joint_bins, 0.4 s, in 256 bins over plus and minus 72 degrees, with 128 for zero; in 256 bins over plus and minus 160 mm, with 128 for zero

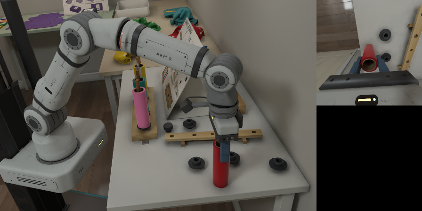R joints 8 35 72 0 73 -28, 679 -91 116, 0 0 -100, -35 94 0, 44. Torso joints 332. Camera 734 -673 623, -30 80 -53, 95 29 -9

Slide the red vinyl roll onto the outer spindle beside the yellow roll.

126 122 127 128 135 130 90 128
